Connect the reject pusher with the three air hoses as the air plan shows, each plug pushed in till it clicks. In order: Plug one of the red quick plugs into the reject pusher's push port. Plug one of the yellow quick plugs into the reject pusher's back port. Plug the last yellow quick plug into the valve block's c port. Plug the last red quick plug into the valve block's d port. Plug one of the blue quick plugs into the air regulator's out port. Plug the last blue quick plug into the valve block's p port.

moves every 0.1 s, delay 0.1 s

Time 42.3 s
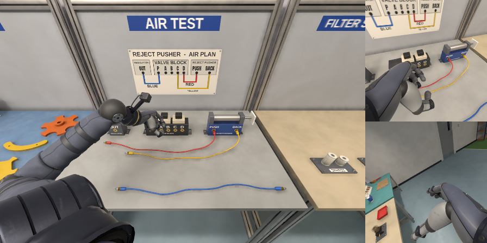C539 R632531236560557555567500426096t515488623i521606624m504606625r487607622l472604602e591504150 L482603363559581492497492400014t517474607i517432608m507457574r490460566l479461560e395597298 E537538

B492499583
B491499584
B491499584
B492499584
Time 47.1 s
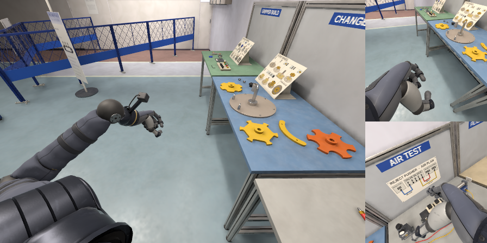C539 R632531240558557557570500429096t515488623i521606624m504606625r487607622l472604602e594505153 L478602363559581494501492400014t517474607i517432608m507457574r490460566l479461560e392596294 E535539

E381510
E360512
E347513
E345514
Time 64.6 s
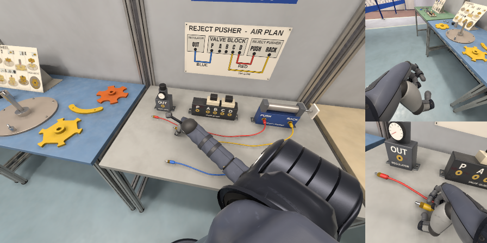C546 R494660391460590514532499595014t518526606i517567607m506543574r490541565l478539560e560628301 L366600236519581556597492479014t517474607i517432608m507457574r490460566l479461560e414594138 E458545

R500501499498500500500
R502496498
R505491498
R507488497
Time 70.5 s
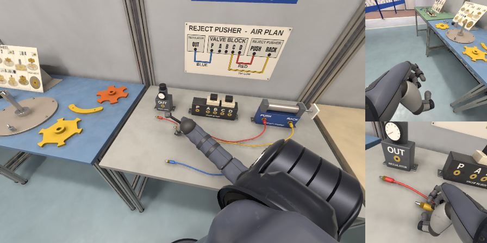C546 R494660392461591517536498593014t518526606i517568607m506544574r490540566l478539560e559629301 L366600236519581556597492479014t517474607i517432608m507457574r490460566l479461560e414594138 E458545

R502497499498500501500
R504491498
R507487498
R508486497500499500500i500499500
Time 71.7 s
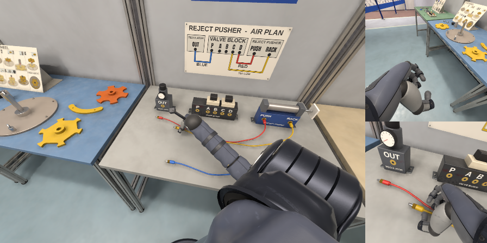C546 R498653390460591514535501594014t518526606i517568608m506544574r490540566l478539560e563627302 L366600236519581556597492479014t517474607i517432608m507457574r490460566l479461560e413594138 E458545

R482503509501503500500
R487505507500502500500
R493507504500501500500
R498509501
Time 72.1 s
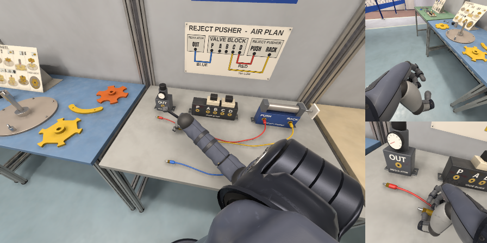C546 R492655393461591516538500592014t518526606i517568608m506544574r490540566l478539560e555628304 L366600236519581556597492479014t517474607i517432608m507457574r490460566l479461560e414594137 E458545

R500510500
R500509500
R500506500
R504503498
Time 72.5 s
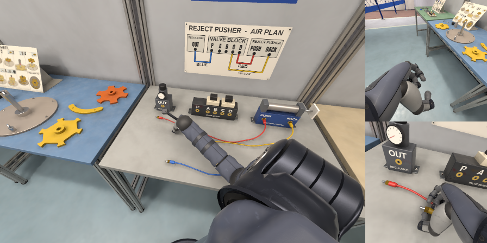C546 R491658394461591516539500592014t518526606i517568608m506544574r490540566l478539560e554629304 L366600236519581556597492479014t517474607i517432608m507457574r490460566l479461560e413594138 E458545

R507501496
R509501496e510499497
R509501497e510499498
R506503498e506500498
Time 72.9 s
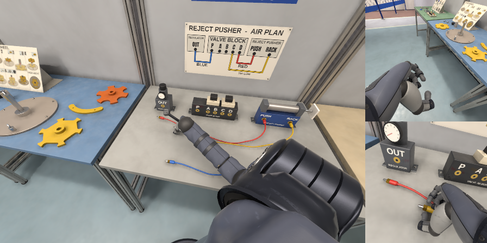C546 R493659393461591516539500592014t518526606i517567608m506544574r490540566l478539560e557629303 L366600236519581556597492479014t517474607i517432608m507457574r490460566l479461560e414594138 E458545

R502505499
hold
hold
R501505500
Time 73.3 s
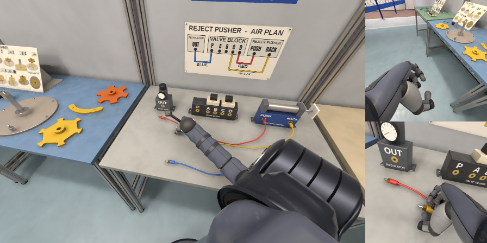C545 R495659393461590517539500592014t518526606i518567607m506544574r490540566l478539560e558629302 L366600236519581556597492479014t517474607i517432608m507457574r490460566l479461560e414594138 E458545

Ri499501501
Rm500500501
hold
R501504499i499502502
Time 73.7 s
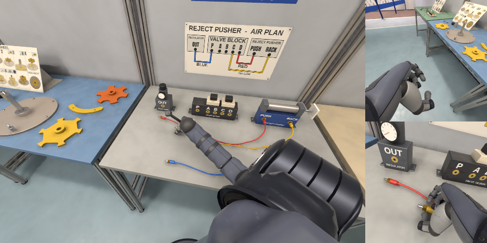C545 R495659393461590517539499592014t518526606i518567607m506543574r490540566l478539560e558629302 L366600236519581556597492479014t517474607i517432608m507457574r490460566l479461560e414594138 E458545

R501501500
R502501499
R504502499
R505504498499499500500
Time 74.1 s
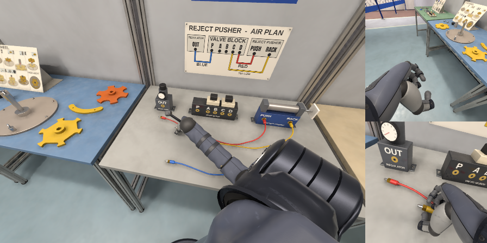C546 R495659392461591517539500592014t518526606i517568608m506543575r490540566l478539560e558629302 L366600236519581556597492479014t517474607i517432608m507457574r490460566l479461560e414594138 E458545

R506504497499498500500
R506506498
R503508499
R502509499i499501501
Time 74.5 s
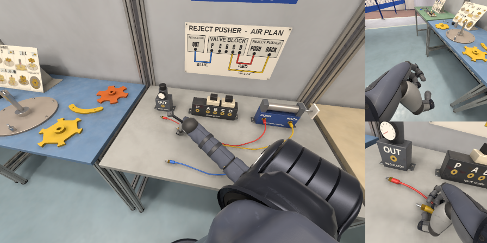C545 R497659392461590516537500593014t518526606i517567608m506543575r490540566l478539560e561628301 L366600236519581556597492479014t517474607i517432608m507457574r490460566l479461560e414594138 E458545

hold
hold
R501506499
R502505499
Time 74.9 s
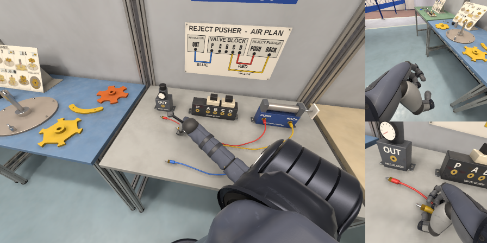C545 R497659392461590517537499593014t518526606i518567607m506543574r490540566l478539560e561628301 L366600236519581556597492479014t517474607i517432608m507457574r490460566l479461560e414594138 E458545

R502505498
R503506497498501500500
R504507497i499502502
R504508497497502500500i498502502
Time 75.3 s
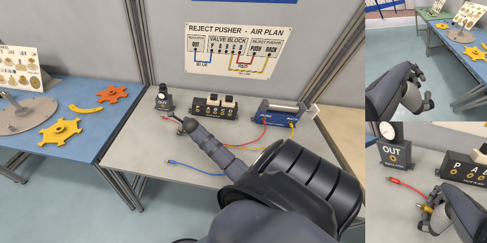C545 R497659391461591516537499593014t518526606i517567607m506543575r490540566l478539560e561628301 L366600236519581556597492479014t517474607i517432608m507457574r490460566l479461560e414594138 E458545

R504510498
R503512498
R502513498
Ri498502503
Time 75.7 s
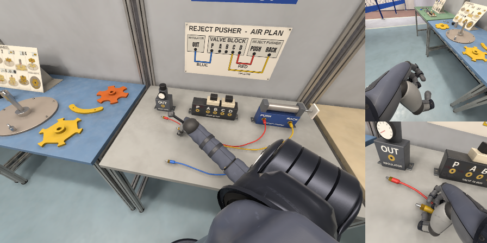C545 R498659391461591516538500593014t518526606i517567607m506543575r490540566l478539560e561629301 L366600236519580556597492479014t517474607i517432608m507457574r490460566l479461560e414594138 E458545

hold
hold
R502510498i498503503
R503507498
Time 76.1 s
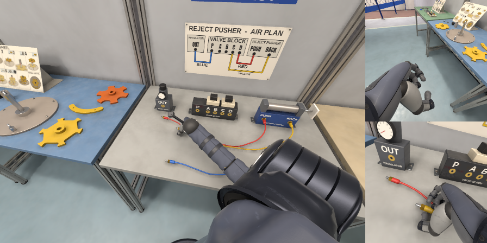C545 R498659392461591517538499593014t518526606i517567607m506543574r490540566l478539560e561629301 L366600236519580556597492479014t517474607i517432608m507457574r490460566l479461560e414594138 E458545

R505502497i498503503
R508497496
R511493495i498502502
R511490495499502501500
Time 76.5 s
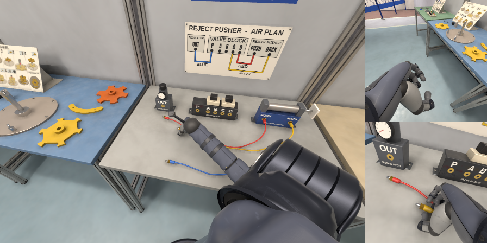C546 R499659390461591515538501592015t518526606i517569609m506543575r490540566l478539560e563628300 L366600236519581556597492479014t517474607i517432608m507457574r490460566l479461560e414594138 E458545

R509491495i500498498
R506495496
R504498498
Ri500499499
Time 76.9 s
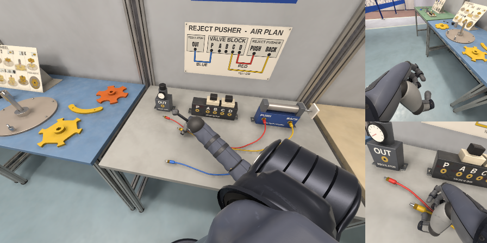C546 R503655388461591515540502592015t517526606i517569609m506543575r490540566l478539560e565628298 L366600236519581556597492479014t517474607i517432608m507457574r490460566l479461560e413594138 E458545

hold
hold
R495499502500501500500e496499505
R490498505501502500500e491500507
